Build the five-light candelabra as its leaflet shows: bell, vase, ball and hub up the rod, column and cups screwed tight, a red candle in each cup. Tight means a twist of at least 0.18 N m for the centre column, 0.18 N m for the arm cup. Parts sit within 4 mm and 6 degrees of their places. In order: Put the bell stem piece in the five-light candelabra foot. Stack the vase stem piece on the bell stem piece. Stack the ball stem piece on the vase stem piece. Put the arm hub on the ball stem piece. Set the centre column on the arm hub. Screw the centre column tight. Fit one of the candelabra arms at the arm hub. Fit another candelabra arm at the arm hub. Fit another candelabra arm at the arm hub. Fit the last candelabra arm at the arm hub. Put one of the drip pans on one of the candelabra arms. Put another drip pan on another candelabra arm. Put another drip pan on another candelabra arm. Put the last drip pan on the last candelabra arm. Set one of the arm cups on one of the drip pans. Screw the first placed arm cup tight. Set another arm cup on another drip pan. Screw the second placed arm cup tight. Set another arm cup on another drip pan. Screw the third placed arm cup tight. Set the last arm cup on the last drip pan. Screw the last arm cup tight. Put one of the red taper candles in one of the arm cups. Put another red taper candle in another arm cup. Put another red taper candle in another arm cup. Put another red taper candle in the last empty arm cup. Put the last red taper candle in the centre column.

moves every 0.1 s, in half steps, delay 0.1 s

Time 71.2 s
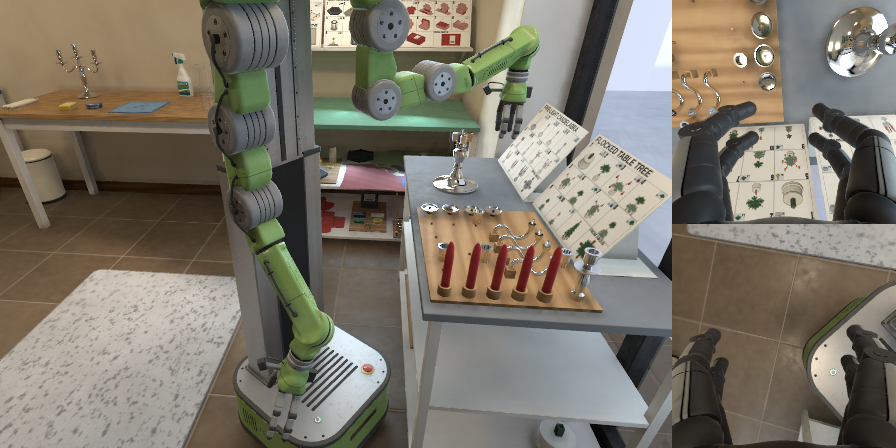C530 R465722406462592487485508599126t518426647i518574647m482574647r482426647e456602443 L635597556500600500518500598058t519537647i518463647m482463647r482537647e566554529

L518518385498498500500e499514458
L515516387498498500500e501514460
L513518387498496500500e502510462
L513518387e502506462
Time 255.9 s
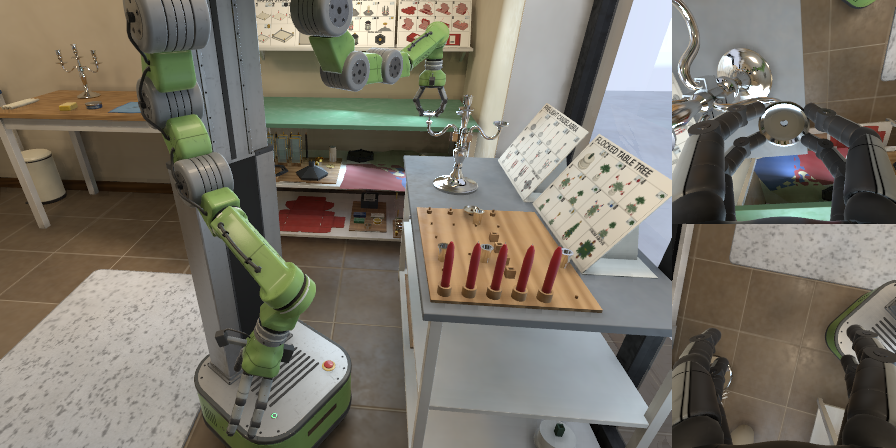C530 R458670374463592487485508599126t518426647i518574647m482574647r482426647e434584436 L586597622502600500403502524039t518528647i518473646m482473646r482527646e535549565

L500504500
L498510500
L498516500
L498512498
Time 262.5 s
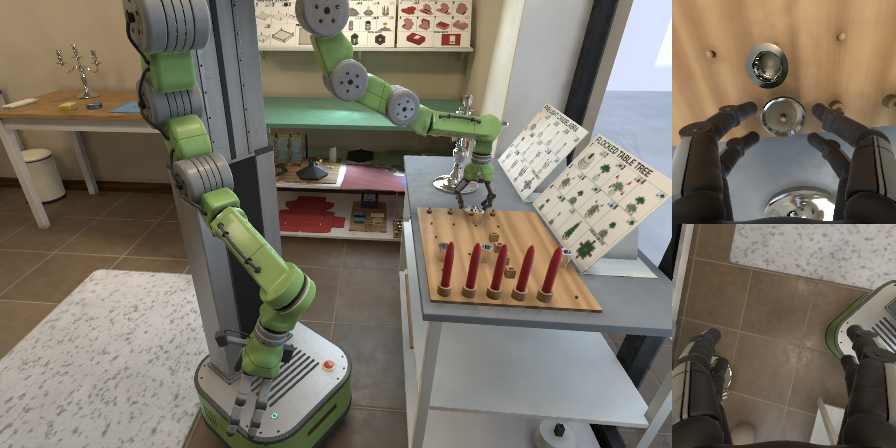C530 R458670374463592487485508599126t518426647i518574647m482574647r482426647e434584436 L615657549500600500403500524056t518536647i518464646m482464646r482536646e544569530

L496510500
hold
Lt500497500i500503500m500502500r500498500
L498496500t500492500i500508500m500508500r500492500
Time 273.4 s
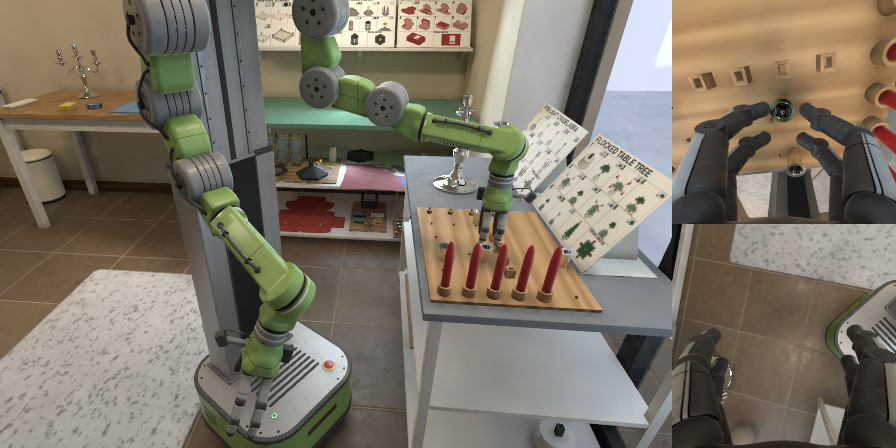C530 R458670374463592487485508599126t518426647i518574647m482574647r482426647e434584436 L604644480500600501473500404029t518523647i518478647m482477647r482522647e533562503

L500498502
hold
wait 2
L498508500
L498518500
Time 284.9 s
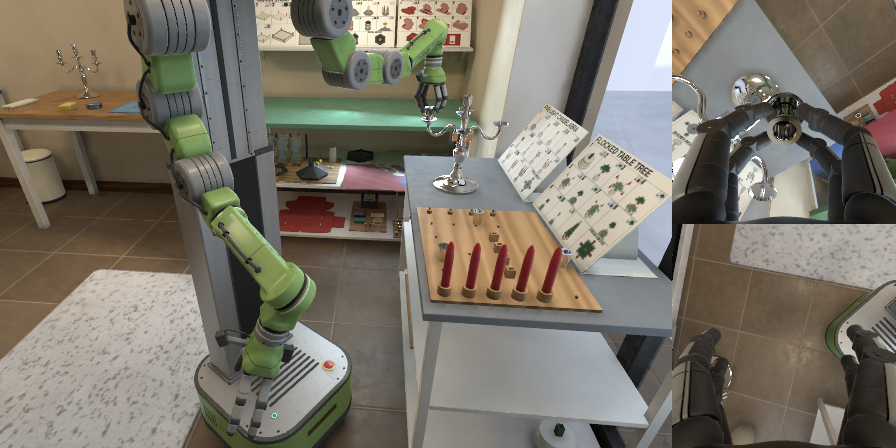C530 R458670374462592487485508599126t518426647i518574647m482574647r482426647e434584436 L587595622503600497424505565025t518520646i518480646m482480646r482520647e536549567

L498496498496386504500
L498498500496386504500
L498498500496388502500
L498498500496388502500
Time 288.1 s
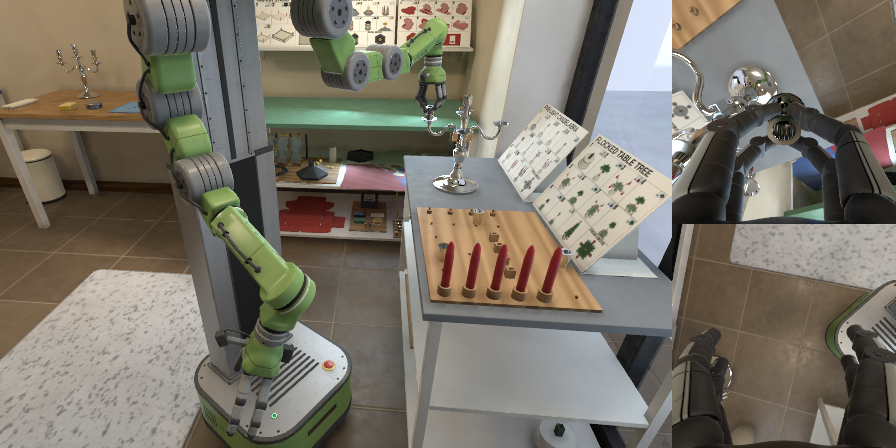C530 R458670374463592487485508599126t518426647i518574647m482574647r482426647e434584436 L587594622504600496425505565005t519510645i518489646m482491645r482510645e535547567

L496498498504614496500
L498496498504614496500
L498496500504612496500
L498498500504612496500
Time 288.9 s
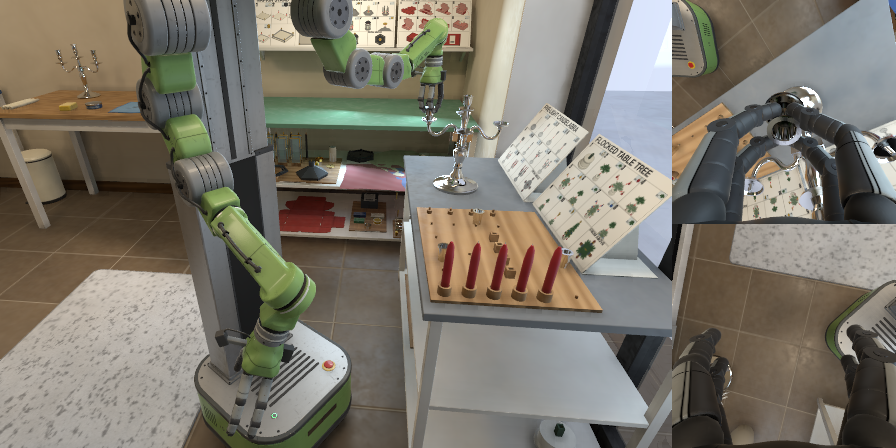C530 R458670374463592487485508599126t518426647i518574647m482574647r482426647e434584436 L587595622502600497570500571005t519510645i518489645m482491645r482510645e536553567

L496498500500526498500t499510502i500490502m500489502r500510502
L496496500t500509502i500490502m500489502r500510502
Lt500504501i500494501m500494501r500505501
L498498498500496500500t501500500i500499500m500499500r500501500
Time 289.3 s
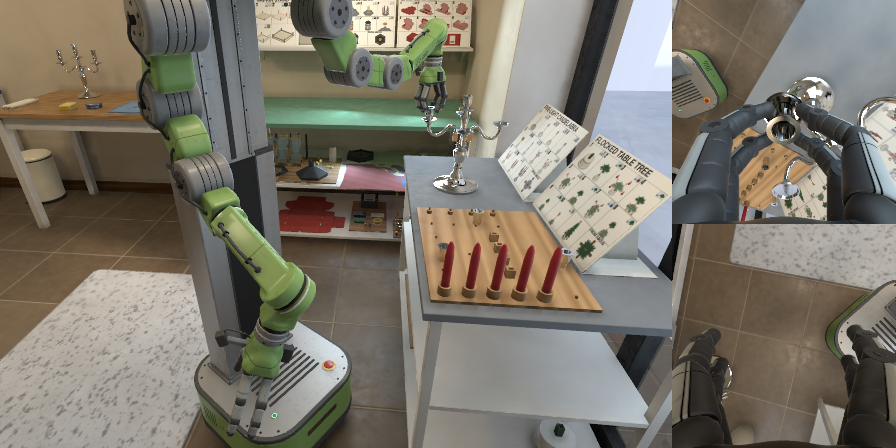C530 R458670374463592487485508599126t518426647i518574647m482574647r482426647e434584436 L587594622503600497588499547024t518520646i518481647m482481646r482519647e536554568

L498500500500478500500t500499500
L498498500498454500500
L496498500498424502500m500501500
L496498498496400504500
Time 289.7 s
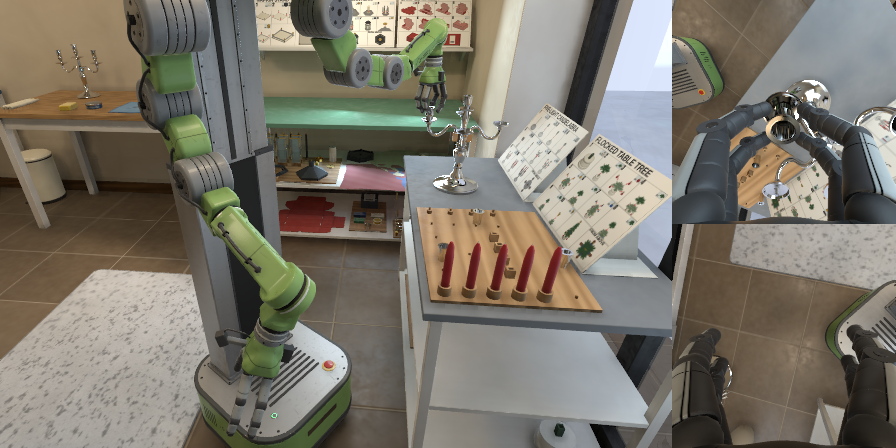C530 R458670374462592487485508599126t518426647i518574647m482574647r482426647e434584436 L587594622503600497580499560025t519521647i518479647m482479646r482521647e536553568

L498498498496388504500
L498498500496386504500
L496498500496386504500
L496498500496386504500
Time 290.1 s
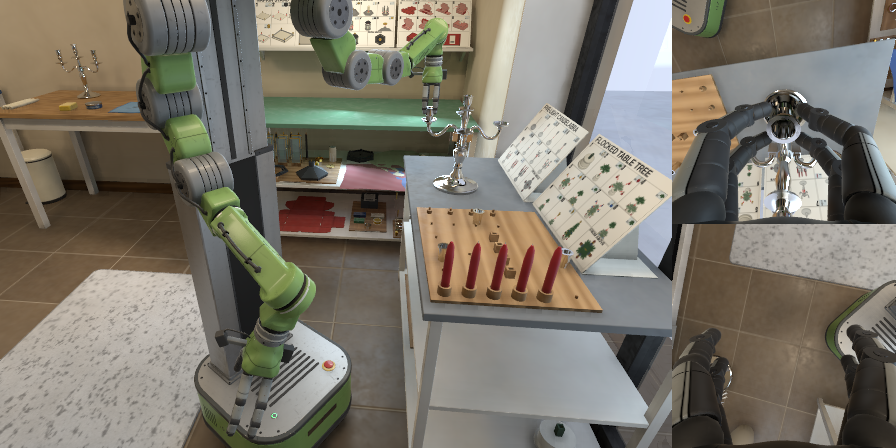C530 R458670374463592487485508599126t518426647i518574647m482574647r482426647e434584436 L587594622503600497516503599025t518520647i518479647m482480646r482521647e536549567

L498498500496388502500e498488500
L498498500496388502500
L498498498496388504500
L496498498496388504500
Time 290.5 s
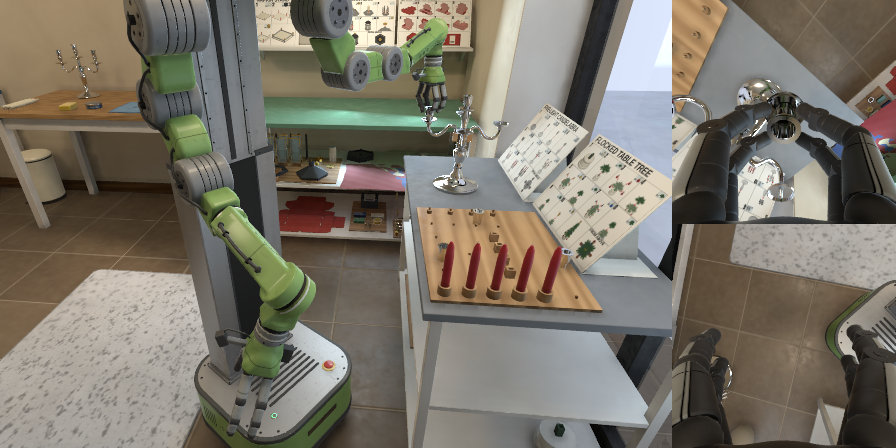C530 R458670374463592487485508599126t518426647i518574647m482574647r482426647e434584436 L587594622504600497439505579025t518520647i518479647m482480646r482521647e535546566

L498498498496386504500
L498498500496386502500
L498496500496386502500
L496498500496386502500e498488500
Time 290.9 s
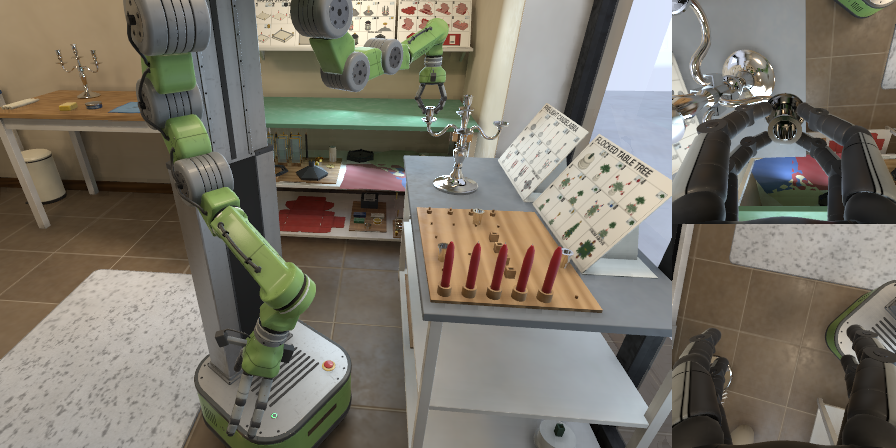C530 R458670374462592487485508599126t518426647i518574647m482574647r482426647e434584436 L587594622504600497401504509025t518520647i518479647m482480646r482521647e535541566

L498498500496386504500e500496500
L498498500496388504500e502502502
L498498500496388504500e500500500
L496498498496388502500e500504500
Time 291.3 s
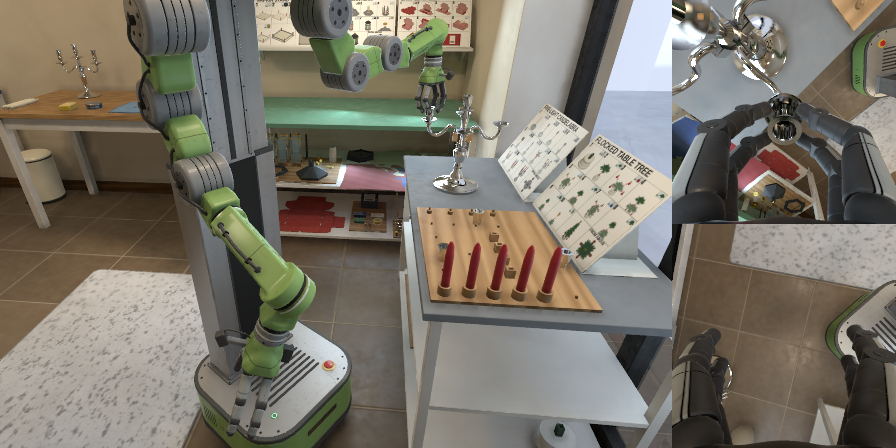C530 R458670374463592487485508599126t518426647i518574647m482574647r482426647e434584436 L587595622504600497425501433025t518520647i518479647m482480646r482521647e534540565

L496498498496386502500e498502500
L496498500496386502500e500502500
L498498500496386504500e502498500
L498498498496386504500t500497500i500503500m500503500r500497500e502500500
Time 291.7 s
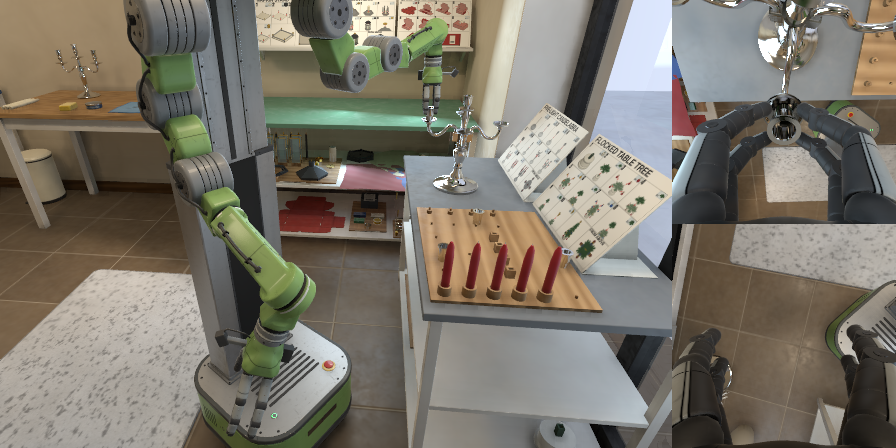C530 R458670374463592487485508599126t518426647i518574647m482574647r482426647e434584436 L587594622504600497497497400025t518520647i518479647m482480646r482521647e534540565

L498498498496386504500t500495500i500506500m500505500r500495500e502500500
L498498500496398502500t500495500r500495500e500500500
L498498500498454500500t500495500i500506500m500505500r500494500
L498498500502520500500t500495500i500506500m500505500r500494500
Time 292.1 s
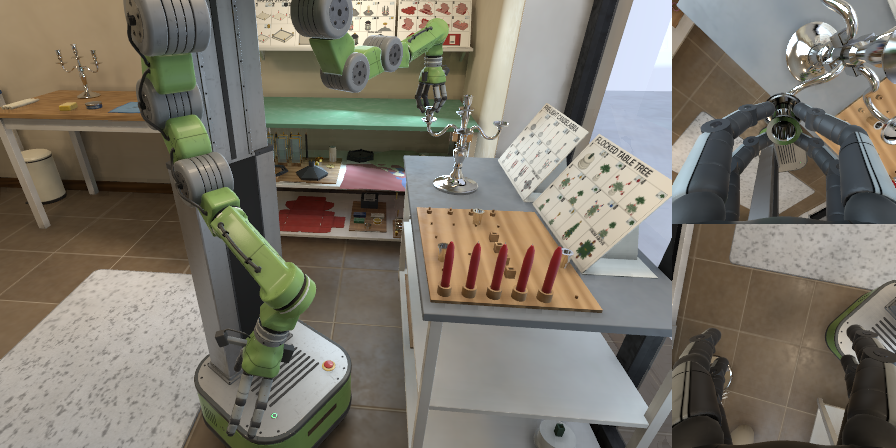C530 R458670374462592487485508599126t518426647i518574647m482574647r482426647e434584436 L587595622504600497569495428017t518516647i518484647m482483647r482517647e534540565

L496498498504572498500t500495500i500506500m500505500r500494500
L498498498504600496500t500495500i500501500m500501500r500499500
L498498500504612496500t500497498i500507497m500504498r500494497
L498498500504614496500t500493496i500514493m500512494r500487493
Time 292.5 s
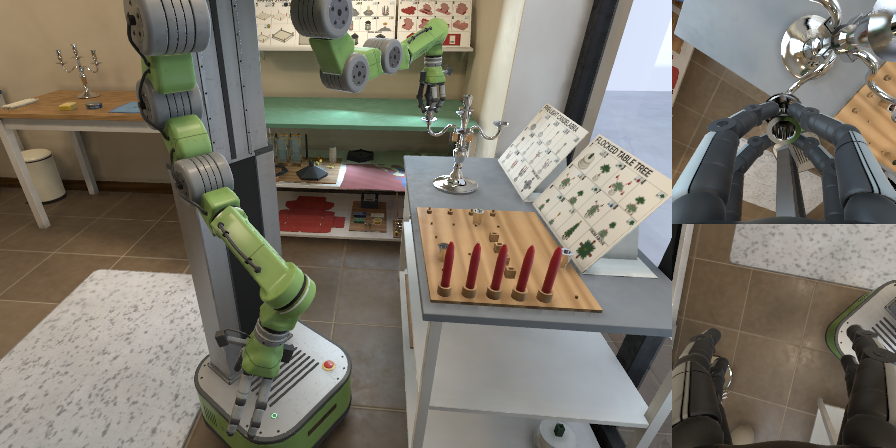C530 R458670374463592487485508599126t518426647i518574647m482574647r482426647e434584436 L587594622504600498538496407008t519511647i518487648m482487647r482513648e534542565

L496500500504614496500t500489494i500522489m500519491r500480490
Re500498500 L496498500504614496500t500488494i500520490r500481491e504522506
L496496500504614496500
L498496498504612496500t499489495
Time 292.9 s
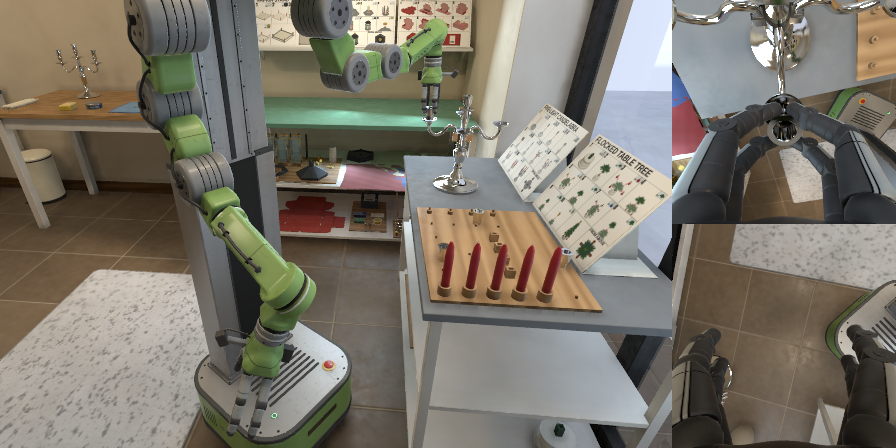C530 R458670374463592487485508599126t518426647i518574647m482574647r482426647e434584436 L587595622504600497457499410004t519510645i518490646m482491645r482510645e535546566

L498496498504614496500
L498496500504614496500
L496498500504614496500
L496498500504614496500
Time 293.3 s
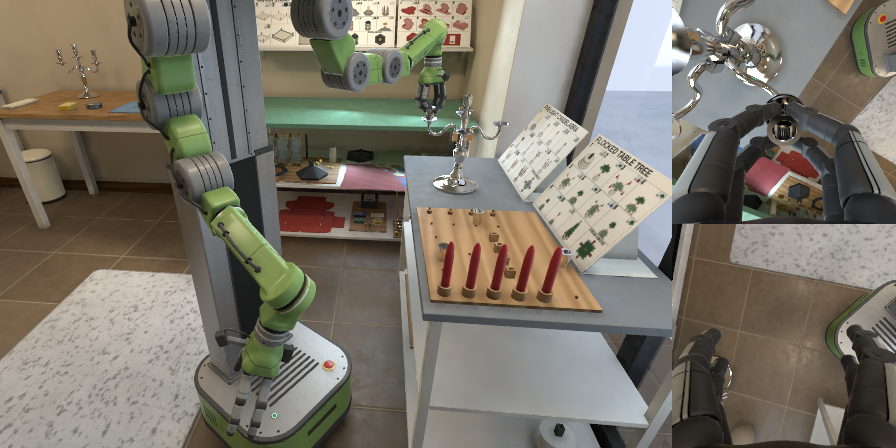C530 R458670374463592487485508599126t518426647i518574647m482574647r482426647e434584436 L587595622504600497405503469003t520509645i518490646m482491645r482510645e535549567

L498498498504612496500
L498496498504612496500
L498498498504614496500
L498498500504614496500
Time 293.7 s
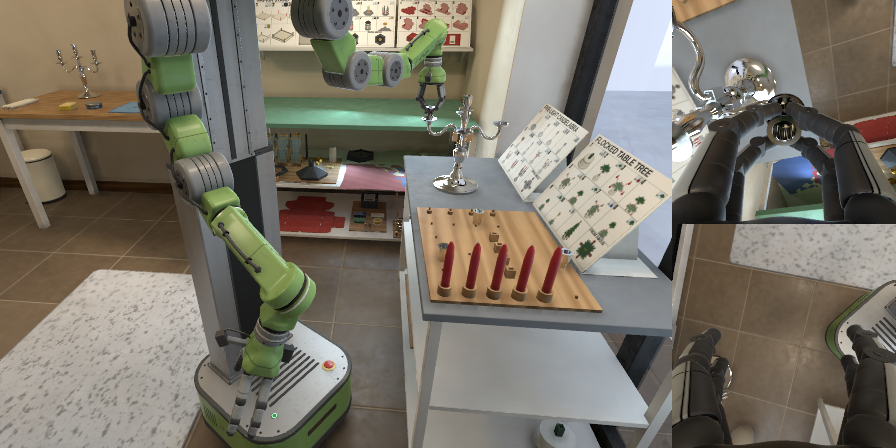C530 R458670374462592487485508599126t518426647i518574647m482574647r482426647e434584436 L587595622504600496412505548003t520509645i518490646m482491645r482510645e536552567

L498498500504614496500
L496498498504614496500
L498496498504614496500
L498496500504612496500
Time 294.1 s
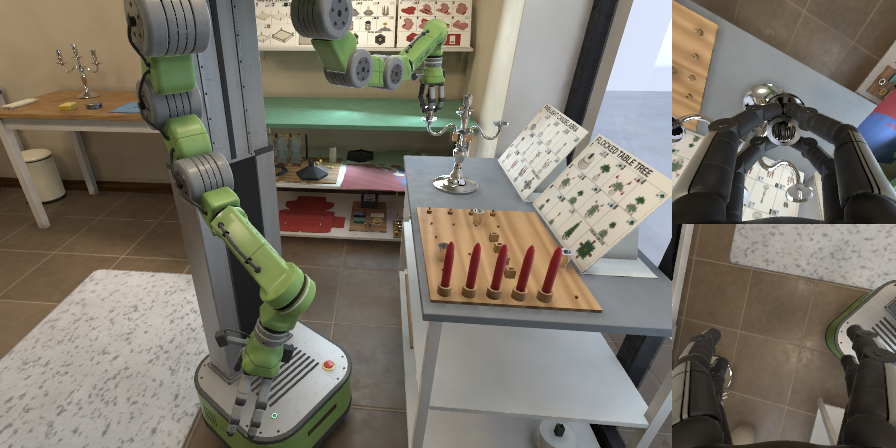C530 R458670374463592487485508599126t518426647i518574647m482574647r482426647e434584436 L587595622503600496476504597003t520509645i518490646m482491645r482510645e536554568

L498498500504612496500
L496498498504614494500i500518492
L496498498504614494500t499495497i500511494m500509495r500489495e498506498
L498498498504602496500t499504500i500499499m500498500r500501499
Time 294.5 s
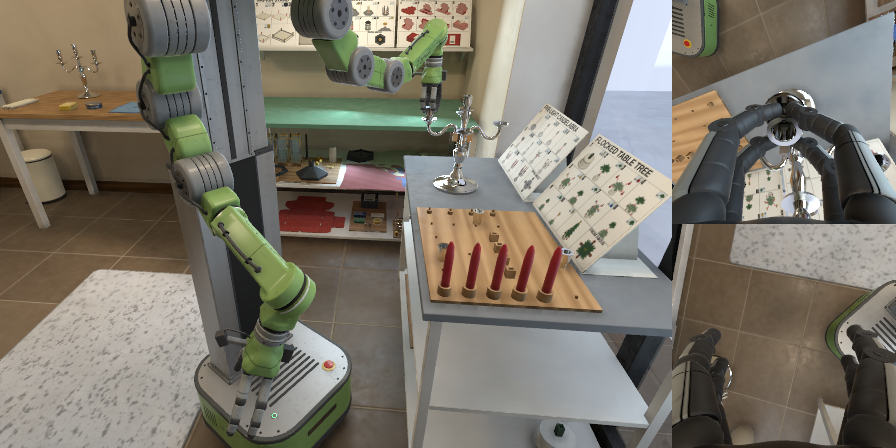C530 R458670374463592487485508599126t518426647i518574647m482574647r482426647e434584436 L587595622503600497554501584003t520509645i518490646m482491645r482510645e537556568

L498496498502546498500t499510502i500491501m500490502r500509501
L498498498498480500500t499511502i500490501m500489502r500510501
L496498500498428502500t499510502i500490502m500489502r500510502
L496498500496400502500t500504501i500493501m500494501r500505501
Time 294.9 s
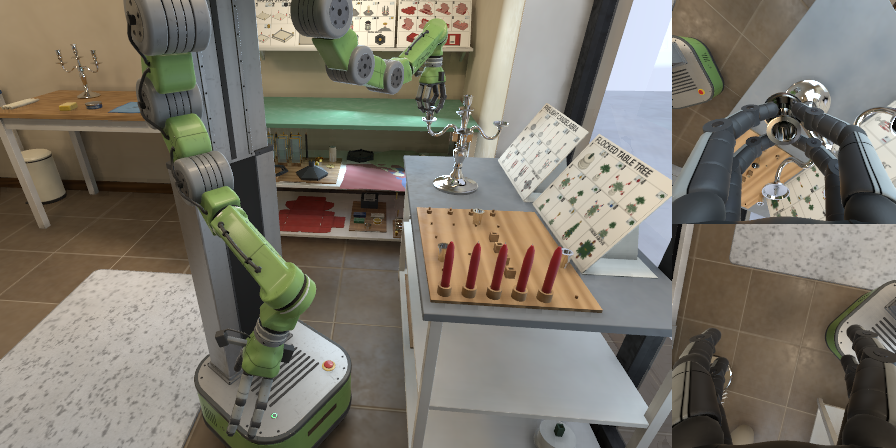C530 R458670374462592487485508599126t518426647i518574647m482574647r482426647e434583435 L587595622503600497580499560017t519517646i518484646m482484646r482516646e537556568

L496498500496388504500t500501500i500498500m500499500r500501500
L498498500496386504500t500499500i500501500
L498498498496386504500
L498498500496388502500
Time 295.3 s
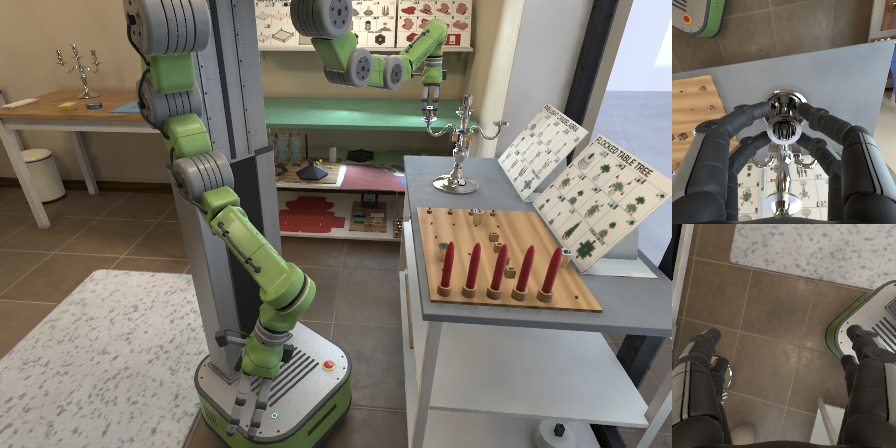C530 R458670374463592487485508599126t518426647i518574647m482574647r482426647e434583435 L587595622503600497516503599026t519521647i518479647m482479647r482520647e536553568

L496498500496388502500
L496498500496386504500
L496498498496386504500
L498498498496386504500
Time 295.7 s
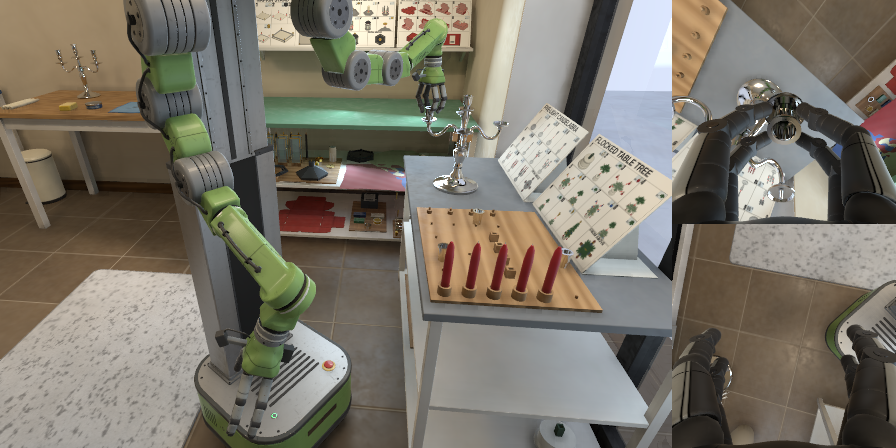C530 R458670374462592487485508599126t518426647i518574647m482574647r482426647e434583435 L587595622503600497439505579024t518520647i518480647m482479647r482520646e535550567

L498498500496388502500e498486500
L498498500496388502500
L498498500496388502500
L498496500496386504500
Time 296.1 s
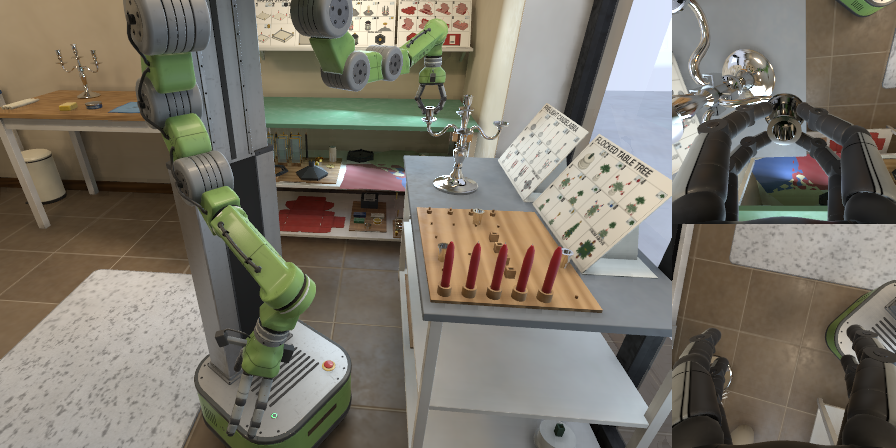C530 R458670374463592487485508599126t518426647i518574647m482574647r482426647e434583435 L587595622504600497401504510024t518520647i518480647m482479647r482520646e535546566

L496496498494386504500
L498498498496386502500e498488498
L496498500496386502500
L498498500496388504500e500490500
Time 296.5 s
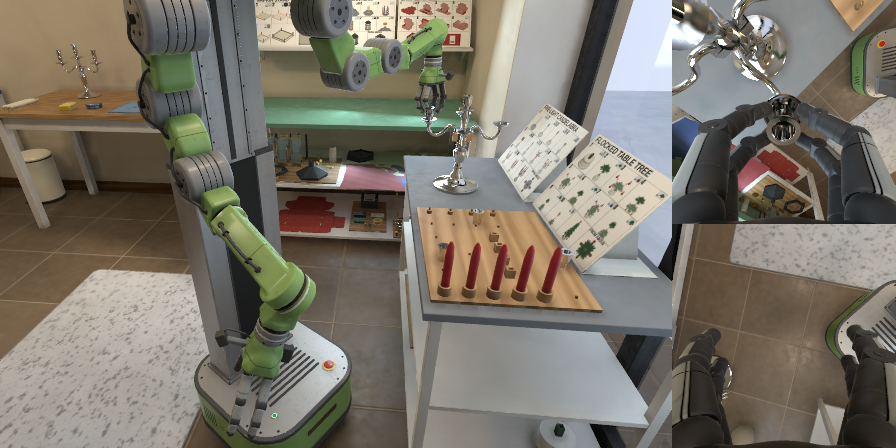C530 R458670374463592487485508599126t518426647i518574647m482574647r482426647e434583435 L587595622504600497425501433024t518520647i518480647m482479647r482520646e534542566

L498498500496388504500
L498500498496386504500e500496500
L496498498496386502500e500500500
L498496500496388502500t500496500i500503500m500503500r500498500e500504500
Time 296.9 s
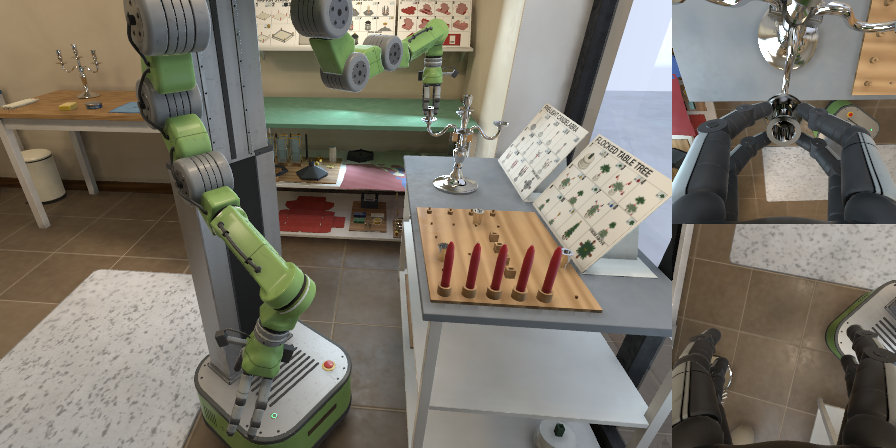C530 R458670374463592487485508599126t518426647i518574647m482574647r482426647e434584435 L587595622504600497498497400024t518520647i518480647m482479647r482520646e534540565

L498496500496386504500t500494500i500506500m500505500r500495500e502500500
L496500498496394504500t500494500m500505500e502502500
L498498500498432502500t500494500i500506500m500505500r500495500
L498498500t500494500i500506500m500505500r500495500
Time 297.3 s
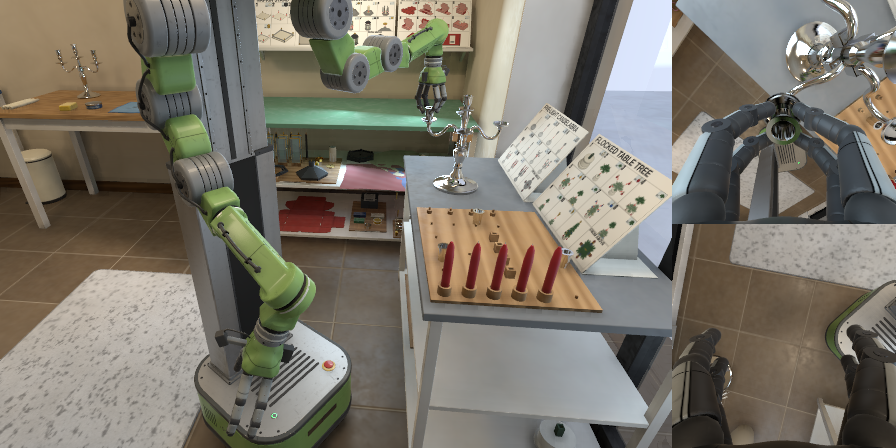C530 R458670374463592487485508599126t518426647i518574647m482574647r482426647e434584436 L587595622504600497570495429015t518515647i518484647m482483647r482517647e534540565

L498496500500496500500t500494500i500506500m500505500r500495500
L496498498t500499499i500501499m500501499r500495500
Lt500494497i500508496m500508497r500493497
Lt500489494i500515492m500515493r500486493
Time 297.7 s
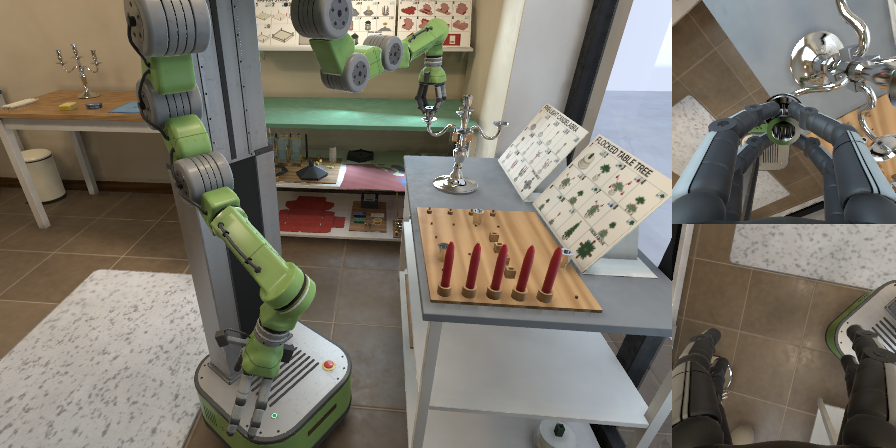C530 R458670374463592487485508599126t518426647i518574647m482574647r482426647e434584436 L587595622504600497578496437008t519511648i518488648m482485647r482514647e534540565

Lt500485493i500521490m500521490r500481490
Lt499489495i500516493m500517493r500484493
Lt499493497i500512495m500513495r500487495
L496496498
hold
Lt499494497
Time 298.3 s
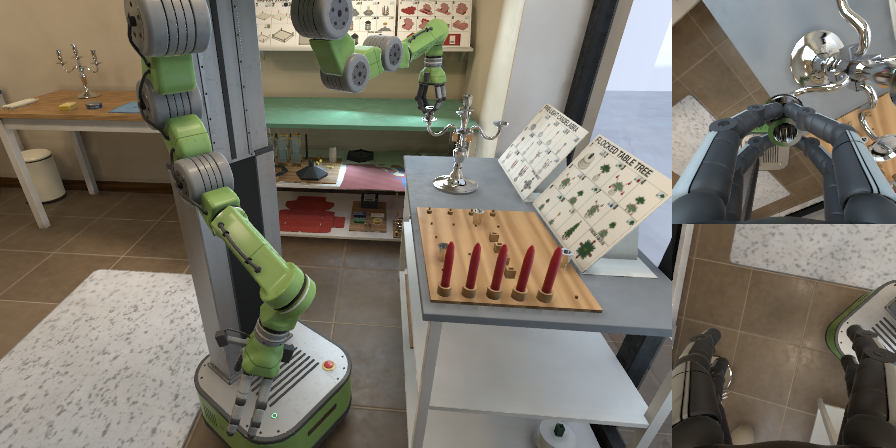C530 R458670374462592487485508599126t518426647i518574647m482574647r482426647e434584436 L587595622503600497578496437000t519507645i518491645m482488646r482513646e534540565

L496496500
hold
L496496500500512500500
L496496500502532498500
Re500498500 L496496500502562496500e500520502
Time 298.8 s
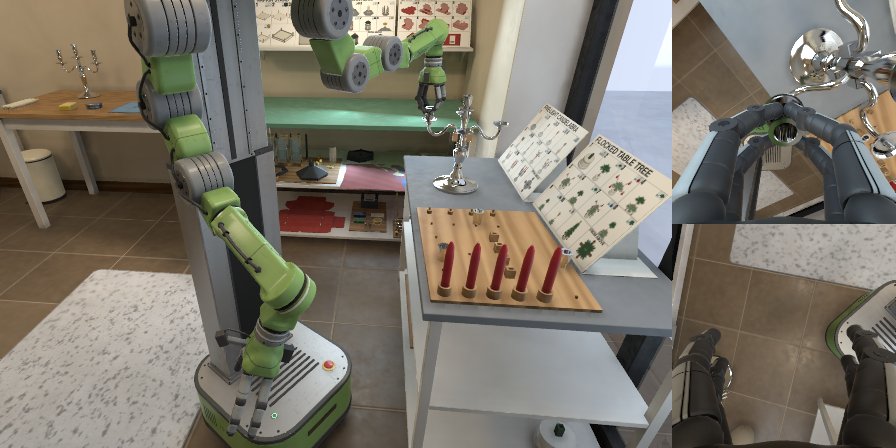C530 R458670374462592487485508599126t518426647i518574647m482574647r482426647e434584436 L587595622503600497574496433000t519507645i518491645m482489646r482513647e534540565

L496496500504590496500
L496496500504606496500t499493497i500512495r500485494
L496496500504612496500t499491496i500514494m500515493r500483493
L496496500504614496500t499490495i500516492m500517492r500482491
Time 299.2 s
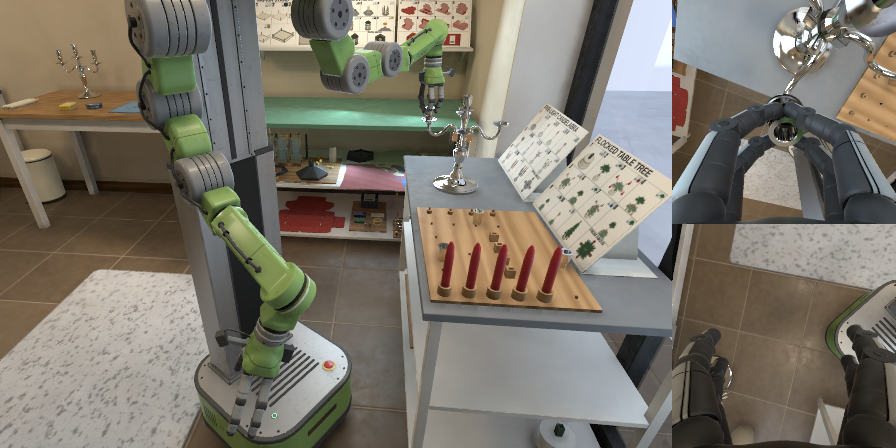C530 R458670374462592487485508599126t518426647i518574647m482574647r482426647e434584435 L587595622504600497518496402000t519507645i518491645m482489646r482513647e534544565

L496496500504614496500i500517492m500518492r500481491
L496494500504612494500t499490495
L496494500504612494500
L494496500504614496500
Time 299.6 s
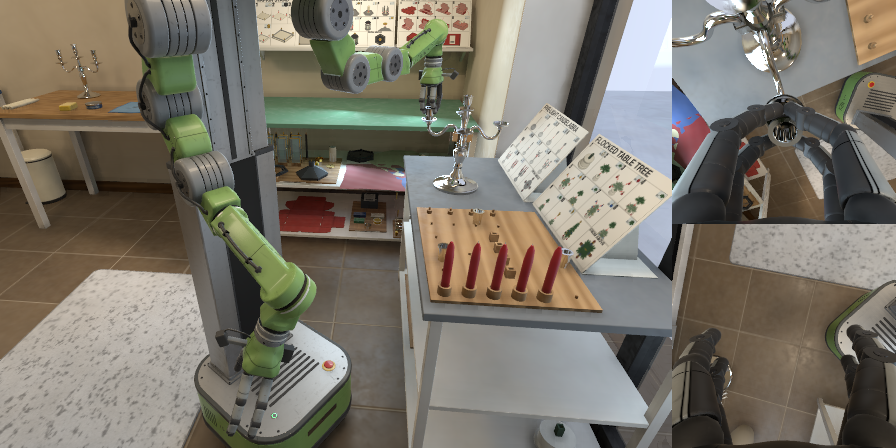C530 R458670374462592487485508599126t518426647i518574647m482574647r482426647e434584435 L587595622504600497440500420000t520506645i518492646m482489646r482512646e535547566

L496496500504614496500
L496496500504614496500
L494496500502614496500
L494496500502614496500
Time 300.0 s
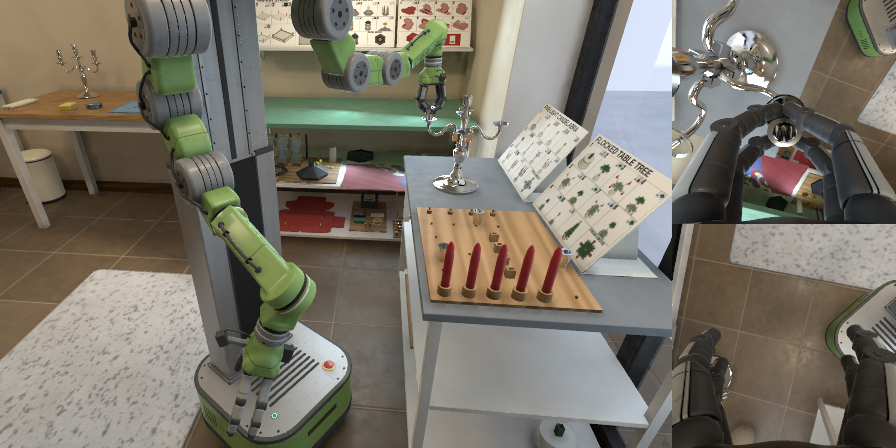C530 R458670374462592487485508599126t518426647i518574647m482574647r482426647e434584435 L587595622504600497401503489000t520506645i518491646m482489646r482512646e535550566

L496496500504614496500
L496496500504614496500
L496496498504614496500
L496498498504612496500
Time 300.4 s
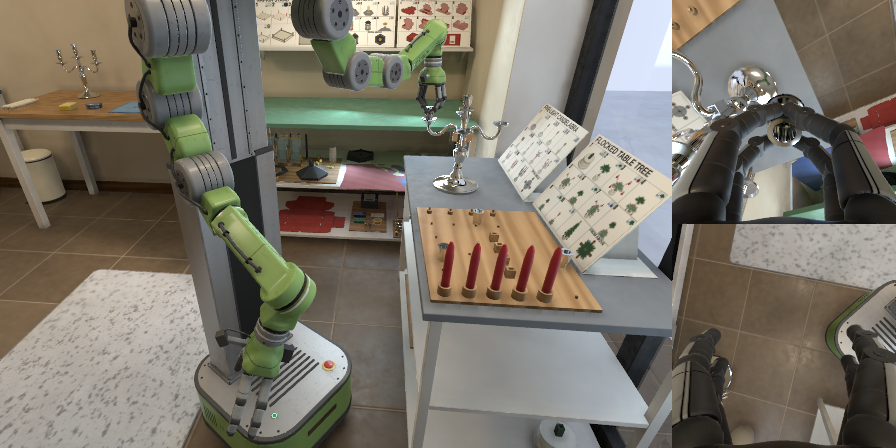C530 R458670374462592487485508599126t518426647i518574647m482574647r482426647e434584435 L587595622504600497425505565000t520505645i518492646m482488646r482512646e536553567

L496496498504612496500
L496498500504614498500
L496498500504614498500
L498498498504614496500
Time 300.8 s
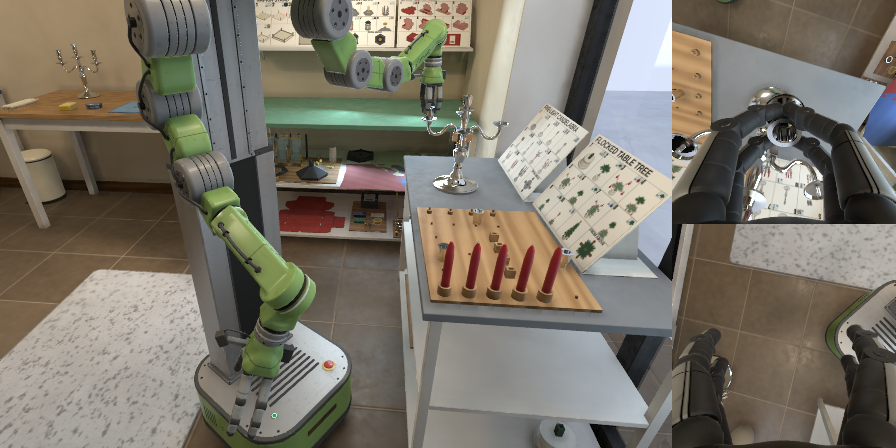C530 R458670374463592487485508599126t518426647i518574647m482574647r482426647e434584435 L586595622503600497496503600000t520505645i518492645m482489646r482512646e536555568

L498498498504614496500
L496498498504614496500t499493496i500514493m500516493r500484493e500500502
Re500504502 L496496500504614496500t499502499i500504497m500506497r500493497e500494500
L496496500502576498500t499511501i500492500m500496500r500504500
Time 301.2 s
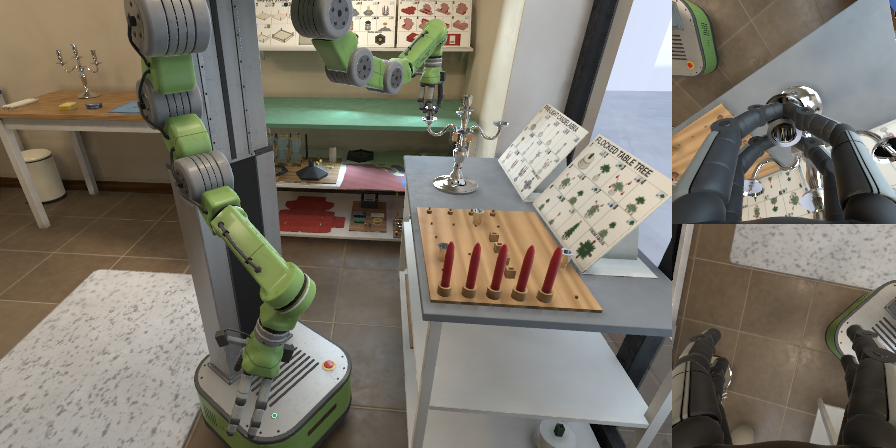C530 R458670374462592487485508599126t518426647i518574647m482574647r482426647e434583435 L587595622503600497571500571000t520505645i518492645m482489646r482513646e537557568

L496498498500512500500t499514502i500488502m500492501r500507501
L498496498500452500500t499514503i500487502m500491501r500507501
L498498500498412502500t499510502
L498498500496392504500t500503500i500497500m500497500r500502500
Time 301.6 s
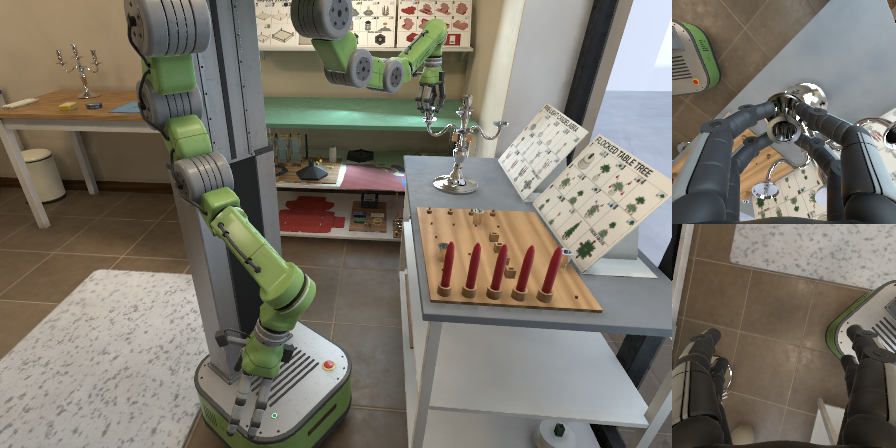C530 R458670374463592487485508599126t518426647i518574647m482574647r482426647e434584436 L586595622503600497570500572023t519520647i518481647m482481647r482519647e536556568

L498498500496386504500t500499500
L496498498496388504500
L496498498496388502500t500498500
L498498500496386502500e498486498
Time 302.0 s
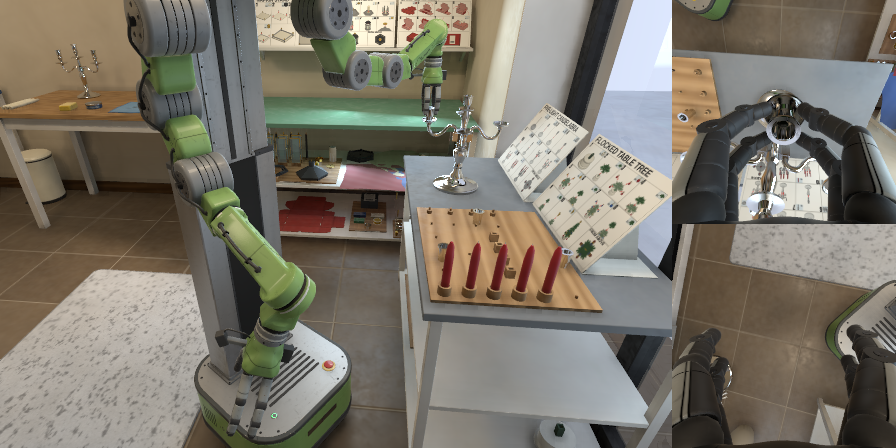C530 R458670374462592487485508599126t518426647i518574647m482574647r482426647e434584436 L586595622503600497496503600025t519521647i518479647m482480647r482520647e536552567

L498500500494386504500
L498498500496388504500
L496498500496388504500e498488498
L498498498496386502500
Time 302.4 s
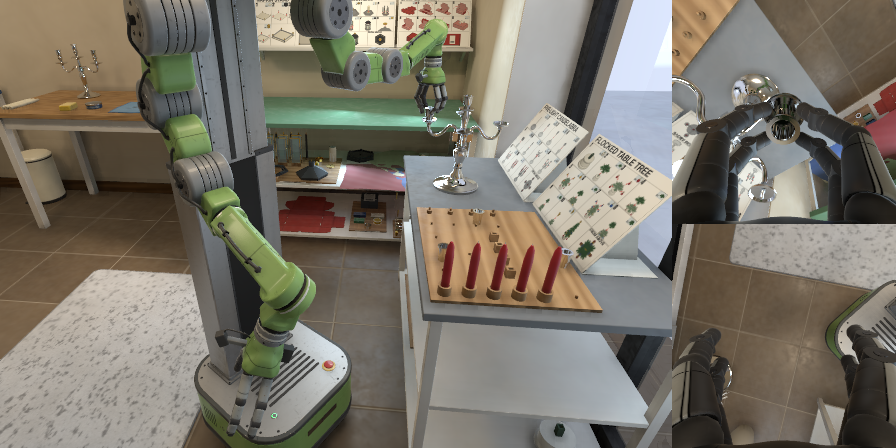C530 R458670374463592487485508599126t518426647i518574647m482574647r482426647e434584435 L586595622503600497424505565025t519520647i518479647m482480647r482520647e535549567

L498498498496386502500
L496498498496386504500
L496496500496386504500
L498498500496388502500
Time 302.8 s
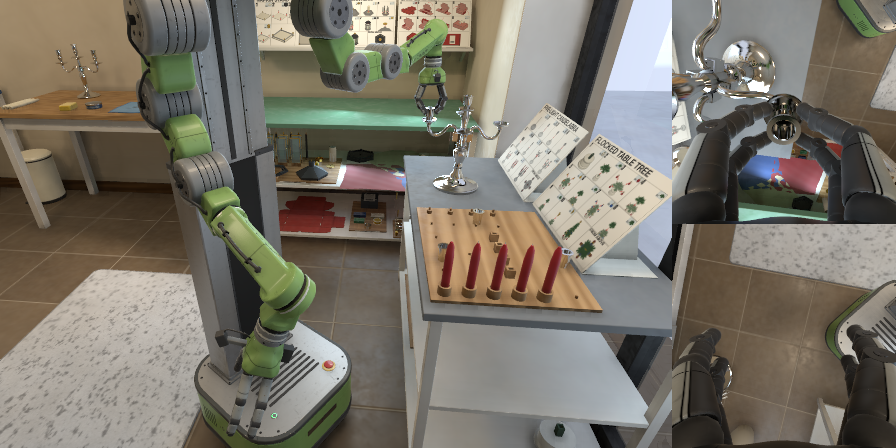C530 R458670374463592487485508599126t518426647i518574647m482574647r482426647e434584435 L586595621504600497401503489025t519520647i518479647m482480647r482520647e535545566

L498498500496388502500e498488500
L496498500496386504500
L496498500496386504500e500488500
L498498498496388502500
